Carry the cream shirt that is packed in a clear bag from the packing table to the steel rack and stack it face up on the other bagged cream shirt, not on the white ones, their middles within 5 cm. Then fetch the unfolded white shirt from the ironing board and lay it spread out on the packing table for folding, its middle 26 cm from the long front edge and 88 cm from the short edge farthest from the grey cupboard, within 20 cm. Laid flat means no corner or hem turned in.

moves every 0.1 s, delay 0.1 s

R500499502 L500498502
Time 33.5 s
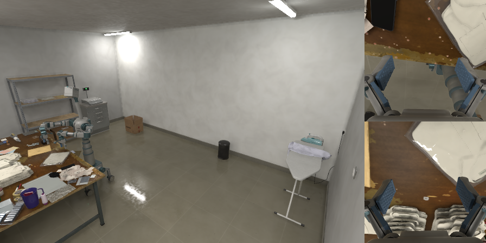C520 R013802860500600500586501448096e000760931 L099802822500600501414500551096e176759836

R500500501500502500500 L499499502
R500501500501505500500 L498501503500498501500
R500503498502510499500 L496504506500497502500
R500506497504515499497 L494506509500495503497
R501509496505520499500 L492508511500493504500
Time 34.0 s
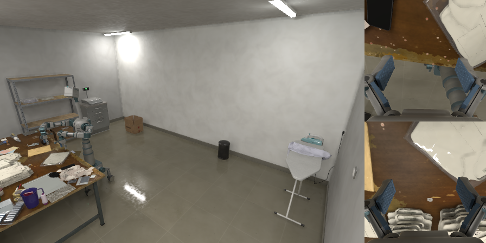C520 R014803859500600503579501439096e000760930 L098804823498600501413498549094e177759836

R501511495505525499496 L491510512501493505500
R501512494506527499500 L491511513501492505500
R501512494506527499500 L490511513501492505500
R502511494506526499500 L490511513501492505500
R501511494505526499497 L490511513501492505496
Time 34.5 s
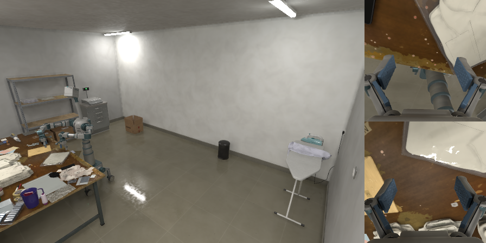C520 R014810855506599513543509410092e000763924 L093810829490599501407490535093e178763836

R501511494505527499500 L490511513501492505500
R501512494506527499500 L490511513501492506496
R501512493506526499500 L490511513500492506500
R501511493506526499497 L491511513500492505500
R502511494506527499500 L491511513501492505500
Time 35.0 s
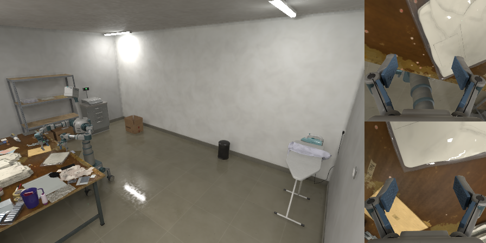C520 R015817851516597519495520402087e000768919 L088817836480598500404480520087e178766836

R501512494505527499500 L490511513501492505500
R502512494505526499500 L490512513501492505500
R502511493506526499500 L490511514501492506496
R501511493506527499500 L490511513501491506500
R501511493505527499496 L491511513500492505495e496505499
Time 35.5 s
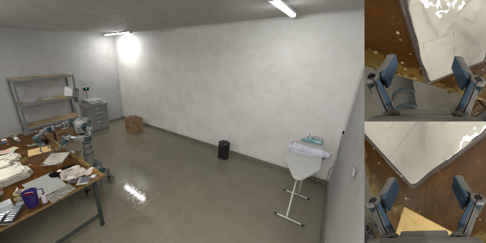C520 R016824846528594520449532420086e000772916 L083824842470596498405471505085e178771836

R502512494505526499500 L490511513500492505500
R501511494506526499495 L490511513501492505500
R501512493506527499500 L491512513501492505500
R501512493505526499500 L491512512500492505500
R501515494504523499500 L492515511500493504497
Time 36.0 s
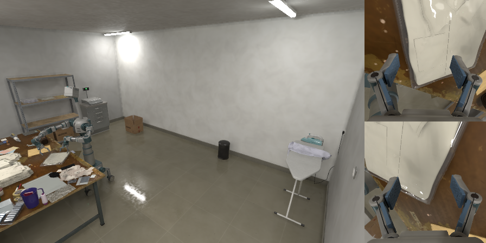C520 R017831842538591514419540458081e000777915 L078831848463593494408462489082e176775836

R501519496504518499500 L493519510501495504500
R501522498503512500500 L496522507501497503500
R500522500501506500500 L498523503500498501500
R500519501499503500500 L500520502
R500513501 L500513502
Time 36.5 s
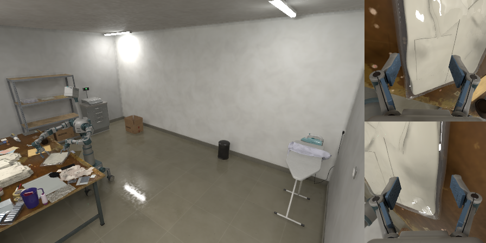C520 R017843840542590509411543482081e000783915 L075843851459591492411458482079e174782836

R500506502 L500506502
hold
L500499501
hold
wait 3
R500497503 L499497502
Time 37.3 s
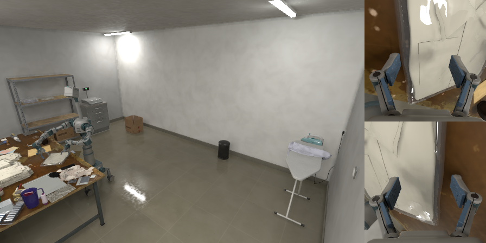C520 R017846840542591508411542482081e000785916 L075846852459591492411458482079e174785837

hold
hold
hold
L500499501
R501501501 L501501502
R501503502 L501503502
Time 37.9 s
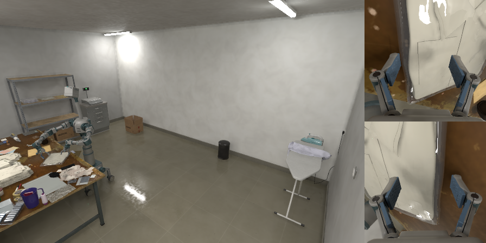C520 R017845840542591508411542482081e000785916 L075845852459591492411458482079e173785837

R500504502 L501504501
R500504501 L501504501
R500504501501499500500 L501504501
R501504502 L501504501499500501500
R501504502 L501504501
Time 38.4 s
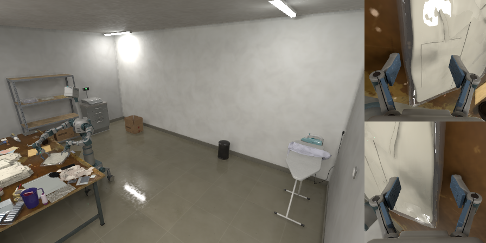C520 R017848840542590509411543482081e000786915 L076848852459591492411458482079e174786837

R500504502 L501504502
R500504502 L500504501
R500498502 L500498501
hold
L499497501
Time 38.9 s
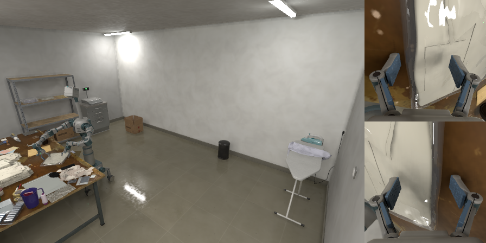C520 R018850840541591509411542482080e000787915 L076850852458590491411457482079e175787838

hold
hold
hold
R501499502499501501485 L499498501500500500487
R503499502499501501471 L499498500501500499473
R503499502 L499499500
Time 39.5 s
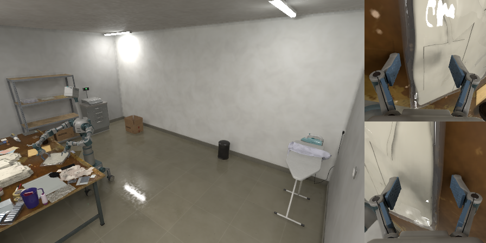C520 R018850840541591508411542482078e000787915 L076850852458590492411457482076e174787837

R502500502 L499499501500500500500
hold
R501500501500500499488 L499499501500500500488
R502500502
R503500502500500500490 L497499501500500500484
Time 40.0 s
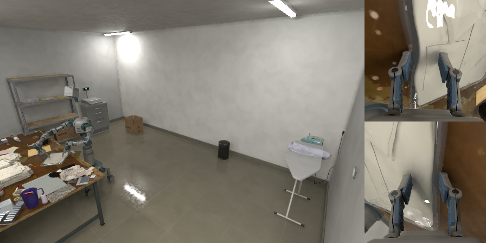C520 R019850840541591508411542482040e000787915 L075850851459591492411458482040e174787837

R503500502500500500490 L496500501
R504500502500500500490 L496500500499500500490
R504501503500500500490 L497500500499500500490
R503501503500500500490 L497501500500500500490
R504501503500500500490 L496501500500500500490
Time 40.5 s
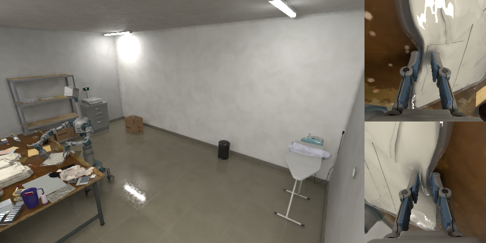C520 R021851840541591508411542482019e000787915 L074851851459591492411458482017e172788837

R505501502499500500492 L495500500500500500493
R504501502500500499494 L495499501500500500494
R503500502500500499495
R503500502
L499499500
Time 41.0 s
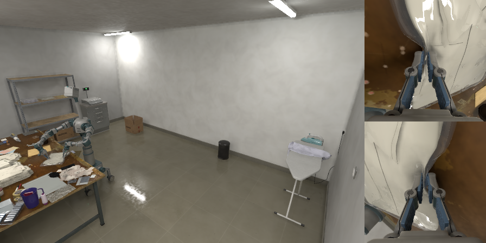C520 R022851841541591508411542482007e000788916 L072851851459591492411458482007e170788837

hold
hold
R504497502 L498495501
R506492503 L495490500
R510484504 L491482499
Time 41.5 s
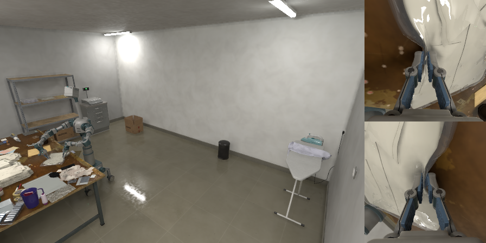C520 R023850841541591508411542482007e000787916 L071850851459591492411458482007e170788836

R513476504 L487475499
R516469504 L484469499
R518466505 L483465498
R519464504 L483463496
R519464502501501499500 L485464494500502501500
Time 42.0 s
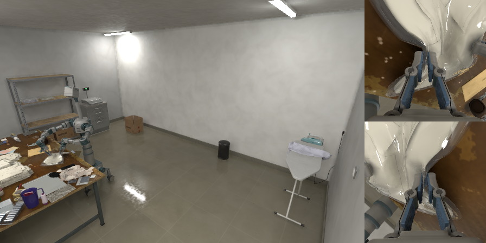C520 R031836842541591508411541482007e000782917 L064836849459591492411458482007e164782834

R521464497501505499500 L492463489500505501500
R523463491500509499500 L500462482500508500500e506478498
R525461485500512499500 L508461474500512500500
R526461480500515499500 L514461470499516501500
R526461478500517499500 L518461467499517501500
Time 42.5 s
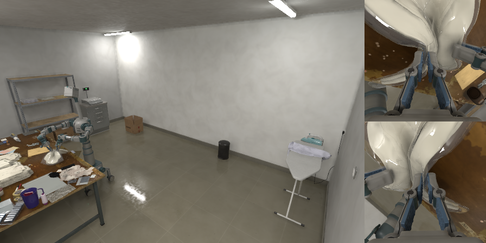C520 R042817837542591502409542496007e000773913 L063816839458591498409458496007e164772833

R526461477500518499500 L519461466500518500500
R526460477499518499500 L518461465500518500500
R525461477499518500500 L518461466500518500500
R524461477499517500500 L519461467500518500500
R524461478499517499500 L518462467500517500500
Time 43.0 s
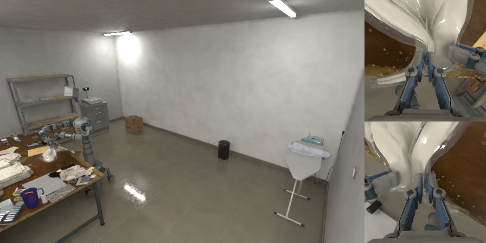C520 R056797824540591489413541526007e003761905 L073796820460591512413458526007e170765834

R522465481499516499500 L516466471500516500500
R518470484499514499500 L514470476499513500500
R513477489499510499500 L509478483499509500500
R508485494498506500500 L505486490499506500500
R503493498 L502494497
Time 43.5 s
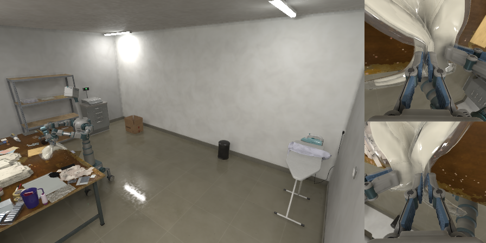C520 R066782815536591480422541546007e017750900 L081781806463590521422457546007e165759833

L500498500500501500500
R499498502500500499500
hold
hold
hold
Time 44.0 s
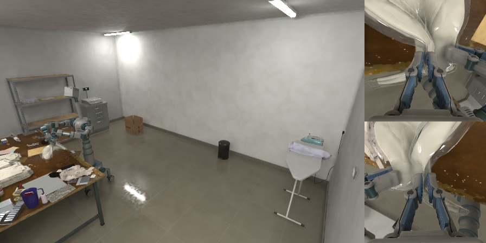C520 R067781814536591479422542547007e018749899 L081780805464591522423458547007e164759833

hold
hold
hold
hold
hold
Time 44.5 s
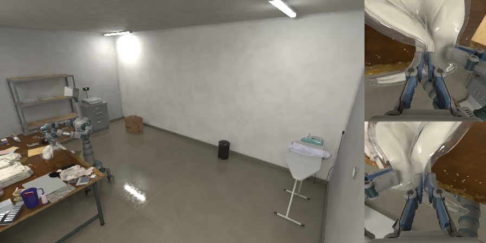C520 R067781814536591479422542547007e018749899 L081780805464591522423458547007e164759833

hold
hold
hold
hold
hold
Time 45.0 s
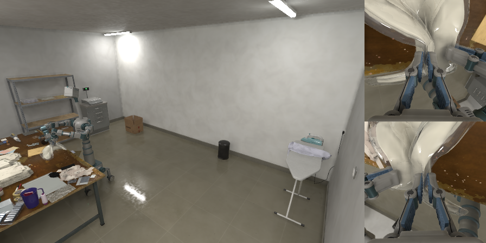C520 R067781814536591479422542547007e018749899 L081780805464591522423458547007e164759833

hold
hold
hold
hold
hold
